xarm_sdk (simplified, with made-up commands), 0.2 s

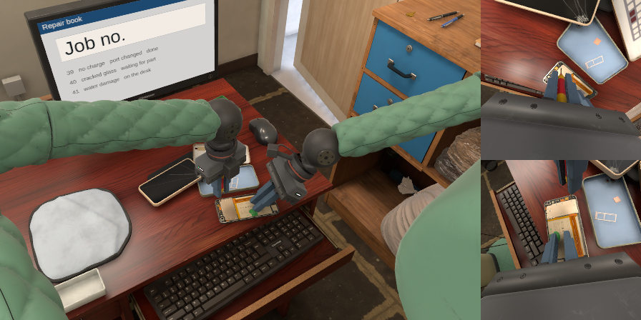R 607 -194 21, 19 65 -74, 96 -29 0, 13. L 662 -125 58, -2 0 -100, 19 -98 0, 13. Base. Camera 95 211 824, 58 -40 -71, -53 -85 4
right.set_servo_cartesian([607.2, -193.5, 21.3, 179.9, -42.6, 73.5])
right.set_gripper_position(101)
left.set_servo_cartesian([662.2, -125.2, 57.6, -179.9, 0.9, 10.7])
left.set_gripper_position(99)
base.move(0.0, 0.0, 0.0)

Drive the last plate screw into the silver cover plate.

right.set_servo_cartesian([606.6, -193.7, 14.9, 180.2, -41.9, 73.2])
left.set_servo_cartesian([662.3, -126.2, 58.0, -179.8, 1.0, 38.4])
left.set_gripper_position(0)
base.move(-0.1, -0.1, 0.0)
